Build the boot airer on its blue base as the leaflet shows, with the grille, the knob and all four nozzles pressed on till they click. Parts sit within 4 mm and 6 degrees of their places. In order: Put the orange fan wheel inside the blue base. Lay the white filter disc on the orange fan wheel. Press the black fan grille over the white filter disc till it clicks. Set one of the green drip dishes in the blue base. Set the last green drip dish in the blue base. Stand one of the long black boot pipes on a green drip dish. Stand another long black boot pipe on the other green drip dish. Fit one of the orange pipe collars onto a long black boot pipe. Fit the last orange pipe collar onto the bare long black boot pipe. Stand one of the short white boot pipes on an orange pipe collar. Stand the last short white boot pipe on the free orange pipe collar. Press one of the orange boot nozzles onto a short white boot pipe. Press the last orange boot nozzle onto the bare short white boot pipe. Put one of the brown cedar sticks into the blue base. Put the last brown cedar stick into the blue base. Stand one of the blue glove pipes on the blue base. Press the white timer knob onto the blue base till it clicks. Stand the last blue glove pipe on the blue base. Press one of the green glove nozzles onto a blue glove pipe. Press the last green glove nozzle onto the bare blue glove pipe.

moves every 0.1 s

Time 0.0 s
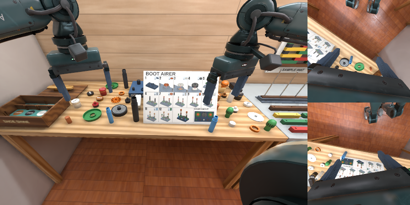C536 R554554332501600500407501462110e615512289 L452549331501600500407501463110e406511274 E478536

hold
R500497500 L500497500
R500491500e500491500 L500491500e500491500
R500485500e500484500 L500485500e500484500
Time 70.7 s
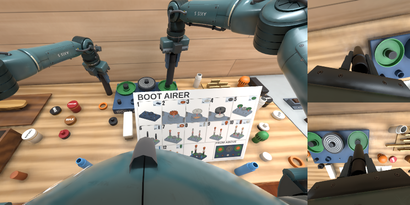C549 R522582380500600500597500526035e561518316 L434607386507598519594500467035e408540304 E497549

R496504510
R496507510
R498509507
R499509504
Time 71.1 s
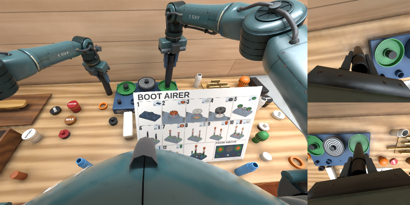C549 R521585383500600500597500526035e556522317 L434607386507598519594500467035e408540304 E497549

R500509502
R500510500
R500512499
R500512500
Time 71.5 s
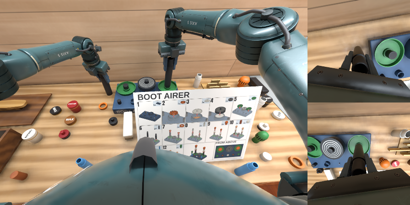C549 R521589384501600500597499526035e555524318 L434607386507598519594500467035e408540304 E497549

R500512500
R500507500
hold
hold
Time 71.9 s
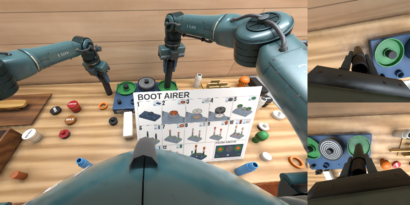C549 R521592384500600501597499526035e555526318 L434607386507598519594500467035e408540305 E497549

R500502499499500500517 L501485500500500500495
R500499499 L502470500
R500496499 L508460498500502500500
R500491500 L516460495500504500500
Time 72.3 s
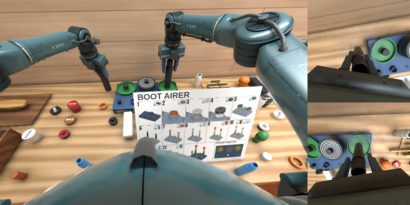C549 R521591384500600500597500526052e555525318 L435596385507598519594500466035e407534304 E497549

R500478500 L525463493500505500500
R500464500500500500510 L532470491500507500500
R500458500 L538478489500509500500
R504460501500499500500 L540485488499509500500
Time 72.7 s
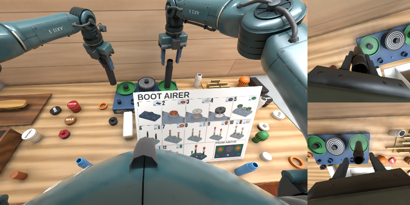C549 R521578384500600500597500526062e554520317 L448583381509598518590500456035e409527304 E497549

R518465502500496500500 L534493490499507500500
R534471503500494500500 L525499493500505500500
R544476499500492500500 L514502496500503499500
R548480494500490500500 L505503499
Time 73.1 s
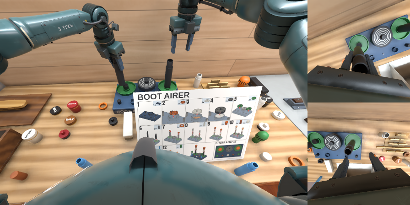C549 R533564384500600500594500534062e562513315 L460581378510598517586500449035e412526306 E497549

R551484488500490500500e547482486
R550488484500490500500e547483483 L500501500
R550490479500491500500
R548492476500491500500
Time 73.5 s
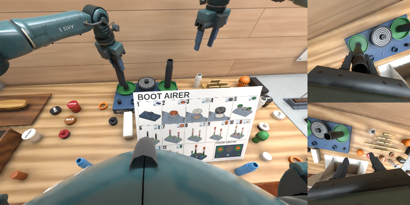C549 R556558377500600500588500548062e584506307 L460582378511598517586499449035e412527306 E497549

R547495474500491500500
R546498471499491500500
R545500469499492500500
R543501467500492500500
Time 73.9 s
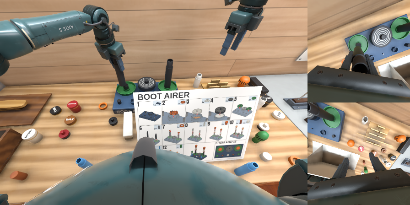C549 R576557365500600500581500559062e604506295 L460582378511598517586499449035e412527306 E497549

R542502466500492500500
R540504465499493499500
R539507464499493499500e531512463
R538508463500493500500
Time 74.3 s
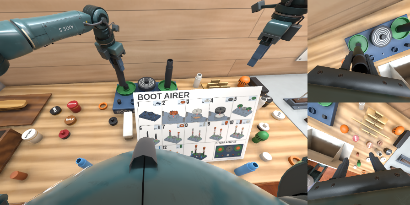C549 R594559349500600500573500568062e620511278 L460582378511598517586499449035e412527306 E497549

R537510462500493500500
R536512461499493500500
R535514461499494500500
R534515461500494500500
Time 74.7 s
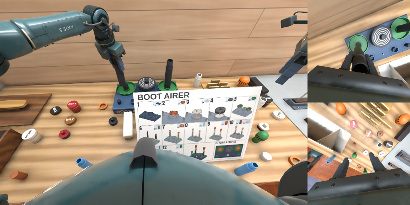C549 R610564332500600500566500575062e630523261 L460582378511598517586499449035e412527306 E497549

R533518461500494500500
R531520462499495499500
R529523461499495499500
R528526461500495500500
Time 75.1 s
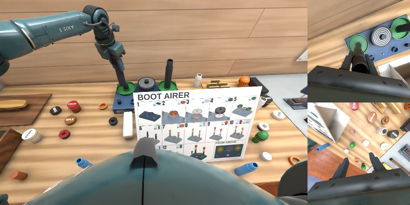C549 R623573314500600500559500581062e634541243 L460582378511598517586499449035e412527306 E497549

R527529463500495500500e496526460
R525531464499495500500e495511458
R523534466499496499500e493505458
R521537469500497499500e491507462
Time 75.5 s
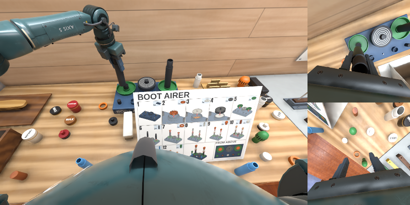C549 R634586298500600500553500585062e631549225 L460582378511598517586499449035e412527306 E497549

R519541472500497500500
R516545475500497500500
R512548481e492506481
R508549486500499500500e494508489
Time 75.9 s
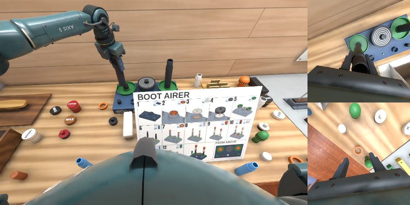C549 R641606287500600500550500587062e627551213 L460582378511598517586499449035e412527306 E497549

R505545491e496507494
R502535496
R501519499
R500505500
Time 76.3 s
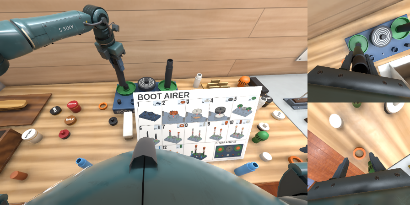C549 R643621284500600500549500587062e626553212 L460582378511598517586499449035e412527306 E497549

R500500500
hold
R500501500 L500500501500500500508
R500510500 L503502505
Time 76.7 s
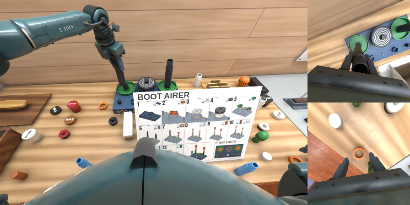C549 R643622284500600500549500587062e627553212 L460582378511598517586499449035e412527306 E497549

R501519499 L507504509
R501521500e500505503 L507506509
R500518500500500500481 L504507506
R500511500 L501509503
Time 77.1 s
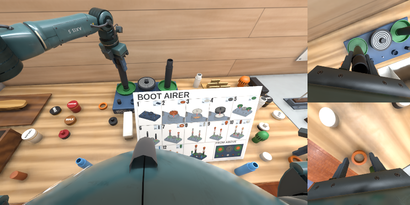C549 R643630284500600500549500587062e627554214 L462585381511598517586499449035e417529308 E497549

R500504500 L500510501
L500510500
L500511500
L500512500
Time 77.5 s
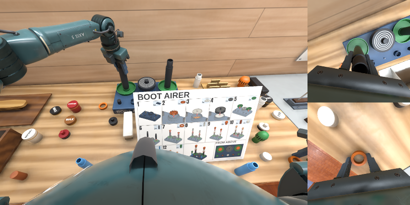C549 R643630284500600500549500587044e627554214 L462590381511598517586499449035e417531308 E497549

L500512500
L500507500
L500502500
hold
hold
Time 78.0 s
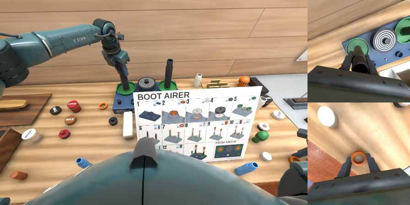C549 R643630284500600500549500587044e627554214 L462592382511598517586499449035e417532308 E497549

R500482501500500500495 L500501500500500501517
R499462502e499496495 L500499500
R496452505e500496498 L500496500
R494450510500501500500e502496503 L500492500
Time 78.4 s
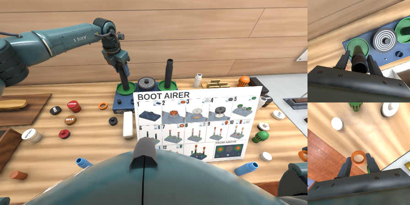C549 R642614286500600500549500587044e627553212 L462591381510598517586500449052e418532308 E497549

R491450516e506494512 L500480500
R487452521500501500500e509491520 L500466500500500499510
R483456525499502500500e510491526 L500457500
R481458529499503500500e510490531 L498455499
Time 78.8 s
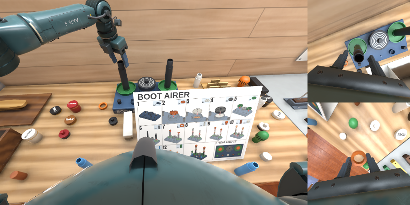C549 R636594296500600500552500586044e630550220 L462576381511598517586499449062e418526308 E497549

R479462533500503500500 L494469495499499501500
R477466535500503500500 L487488491498498502500
R474470536500503500500 L479510486496496502500
R472472538500504500500 L475527482496495502500
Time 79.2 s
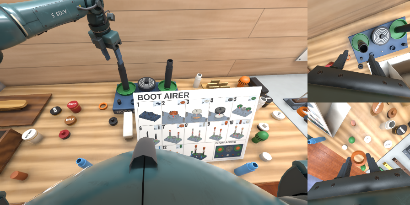C549 R625579312500600500556500583044e634542237 L455574377507599514588500453062e413522305 E497549

R471475538500504501500 L474538480496495502500
R470478538500504501500 L474541481496496502500
R468481539500504500500 L476542482496496502500
R467482539500505500500 L477543483496496502500
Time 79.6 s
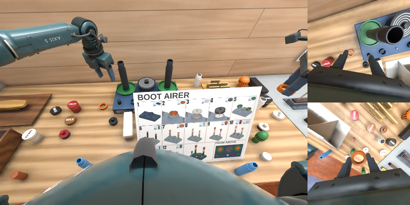C549 R612570329500600499561501579044e632531256 L444592368504600509591500459062e403529301 E497549

R466484539501505500500 L478544484496496501500e486515492
R465486539501505500500e482478541 L478544483496496501500e488514493
R463488538500505500500e478478541 L479543484496496502500
R462489537500505500500e475481540 L480543485496496502500
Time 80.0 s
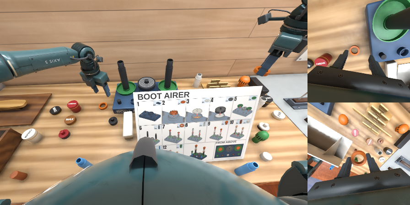C549 R596563346500600499567500574044e624521275 L435611361501600503593500464062e397536298 E497549

R461492536501505500500e473485538 L483538488497497501500
R460493535501506500500 L488530491498498501500
R458495534500506500500 L494516495
R457497533500506500500
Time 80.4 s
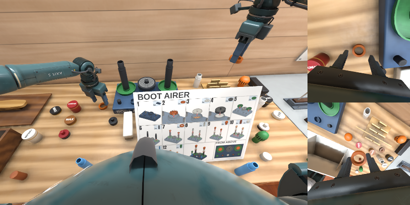C549 R578561362500600499574500568044e611515292 L430621358500600500594500467062e396541297 E497549

R456498531501506500500
R455499529501507500500
R453501527501507500500 L500500500
R451504524500507500500
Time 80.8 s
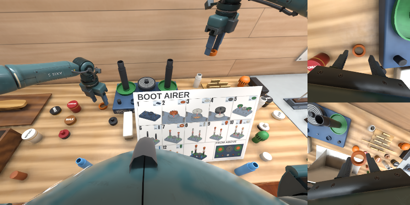C549 R557561374500600500580500560044e593514306 L430621358500600500594500467062e396541296 E497549

R450506520500507500500
R450507516501507500500
R449510510501508501500
R449511505500508501500
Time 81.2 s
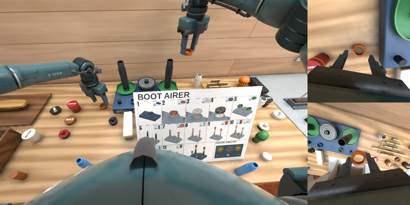C549 R535565380500600500587500550044e573516314 L430621358500600500594500467062e396541297 E497549

R457511500500506500500
R467510496501505500500
R483508496
R495504499
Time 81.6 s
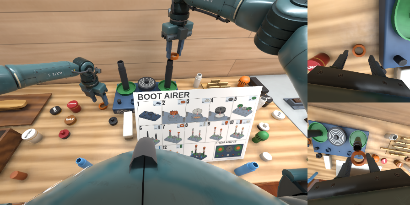C549 R523569379500600500590500544044e564518316 L430621358500600500594500467062e396541297 E497549

hold
R500501500
hold
hold
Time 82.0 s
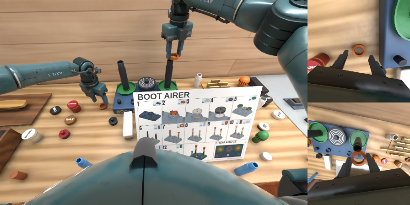C549 R523569380500600500590500545044e564518316 L430621358500600500594500467062e396541297 E497549

R497503506500500500508 L500509500
R494507512 L500519501
R493510512 L500522501
R495511508 L501518500500500500480
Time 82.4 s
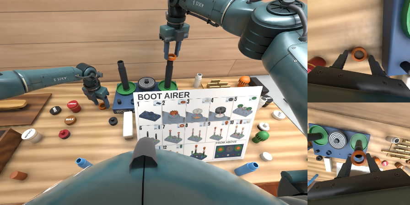C549 R521573383500600500590500544044e557521317 L431629358500600500594500467061e397544297 E497549

R498510504 L501510500
R500510501 L500504500
R500511500
R501512500
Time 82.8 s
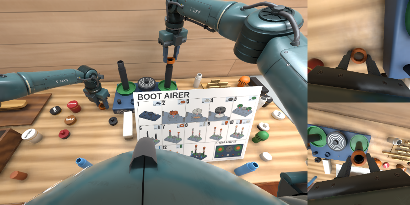C549 R520577384500600500590500545044e556523317 L431630358500600500594500467044e398546298 E497549

R501514501
R500515500
R500513500
R500509500
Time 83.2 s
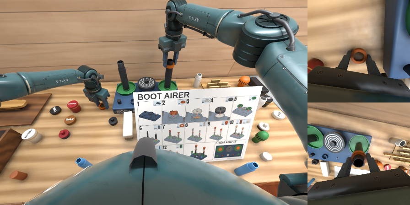C549 R521583384500600500589500545044e556526318 L431630358500600500594500467044e398546298 E497549

R500505500
hold
hold
R500500500499500500518 L500482500500500500495
R500499500 L501462501
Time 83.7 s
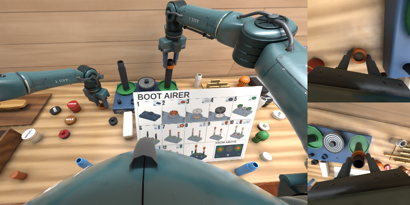C549 R521584384500600500590500545047e556527318 L430628358500600500594500467044e397544297 E497549

R499497500 L503450502
R500492500500500500496 L506448503
R500479500500500500495 L509447506
R503467499501501500500 L513448508
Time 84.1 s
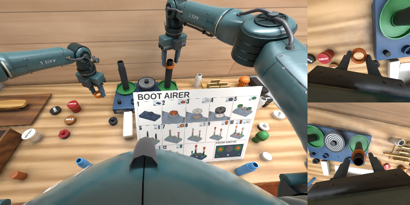C549 R521579384500600499590500545057e555525318 L433605360500600500594500467044e395534296 E497549

R514467496502502501495e522477495 L517448510
R529476492503504502500 L520451512
R542489489504506502500 L525455516
R549499486505508502500 L529458519
